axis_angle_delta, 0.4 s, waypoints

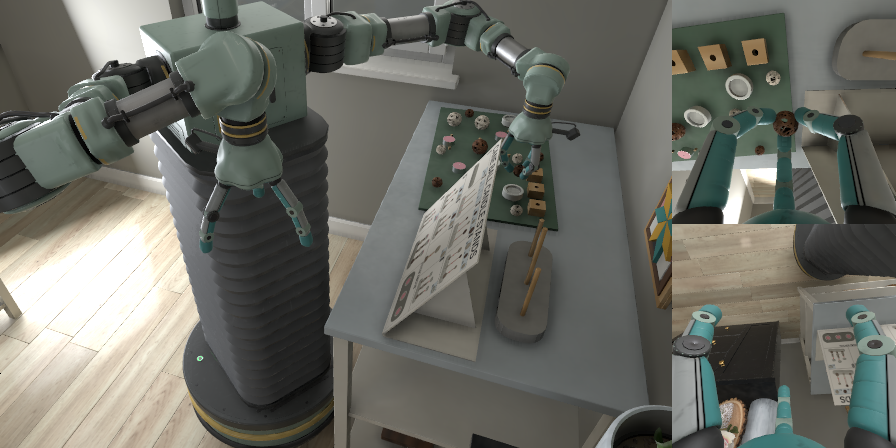R 424 -156 372, 0 0 -100, 0 100 0, 142, tips 0 -82 147, 71 41 147, -71 41 147. L 382 565 163, 0 -1 -100, 90 -44 0, 26, tips 0 23 146, 17 -9 146, -18 -10 146. Base. Camera 965 -391 857, -63 44 -65, 58 82 0

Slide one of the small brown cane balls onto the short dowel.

right position: 0.0 0.0 -0.1; rotation: 0.01 1.00 -0.04 0.1
left position: 13.4 -8.0 4.0; rotation: 0.95 -0.25 -0.19 0.3; gripper: 1.1; thumb: 0.0 -0.9 -0.4; index: -1.2 0.7 -0.6; middle: 1.2 0.7 -0.6
base: 0.0 0.0 0.0
